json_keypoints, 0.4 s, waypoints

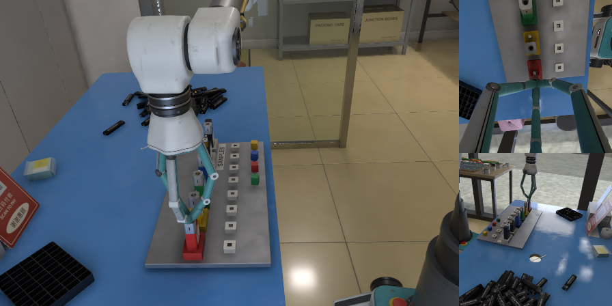R 529 128 107, 0 0 -100, -89 46 0, 0, tips 0 -3 198, 4 4 199, -4 4 199. Base. Camera 338 584 538, 20 -82 -54, -98 -20 -6
{"arm": {"points": [529.3, 127.8, 226.9, 538.3, 123.5, 106.9, 520.5, 132.7, 106.9], "thumb": [0.0, -3.2, 198.4], "index": [4.1, 3.5, 198.5], "middle": [-4.1, 3.6, 198.6]}, "base": [0.0, 0.0, 0.000]}

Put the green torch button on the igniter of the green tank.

{"arm": {"points": [507.5, 66.2, 235.4, 530.7, 60.6, 115.3, 484.0, 72.5, 115.4], "thumb": [0.0, -20.0, 199.4], "index": [17.6, 9.8, 199.4], "middle": [-17.7, 9.8, 199.5]}, "base": [0.4, 0.2, 0.000]}
